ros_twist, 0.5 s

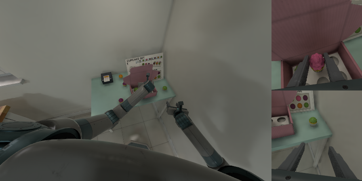R 531 -218 136, 77 2 -64, 2 -100 0, 69. L 705 55 134, 67 20 -71, 29 -96 0, 41. Base. Head 11 54. Camera 126 13 825, 57 12 -82, 20 -98 0

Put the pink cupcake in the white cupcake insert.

right_twist: {linear: {x: 0.000, y: 0.000, z: 0.000}, angular: {x: 0.00, y: 0.00, z: 0.00}}
right_gripper: {position: 0.069}
left_twist: {linear: {x: 0.028, y: 0.016, z: -0.082}, angular: {x: 0.00, y: 0.00, z: 0.00}}
left_gripper: {position: 0.040}
cmd_vel: {linear: {x: 0.000, y: 0.000}, angular: {z: 0.000}}
head: {pan: 0.00, tilt: 0.00}
